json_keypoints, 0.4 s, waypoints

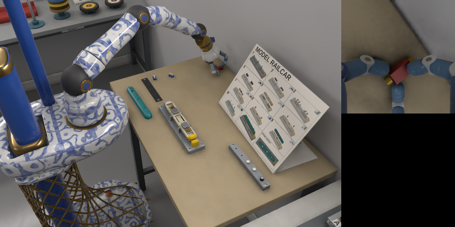R 751 145 7, 45 -7 -89, 30 -93 23, 28, tips 0 -22 132, 20 11 132, -19 11 132. Base. Camera -10 -1011 950, 29 68 -67, 91 -42 -3
{"arm": {"points": [696.7, 153.9, 113.4, 743.6, 167.5, 1.1, 758.0, 123.0, 12.0], "thumb": [0.0, -21.8, 132.4], "index": [19.6, 10.7, 132.5], "middle": [-19.0, 11.1, 132.4]}, "base": [0.0, 0.0, 0.000]}

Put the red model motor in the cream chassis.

{"arm": {"points": [696.8, 153.8, 113.0, 745.1, 162.6, 1.9, 756.4, 127.8, 10.4], "thumb": [0.0, -19.5, 131.5], "index": [16.2, 9.6, 131.6], "middle": [-16.4, 9.7, 131.4]}, "base": [0.0, -0.4, 0.000]}
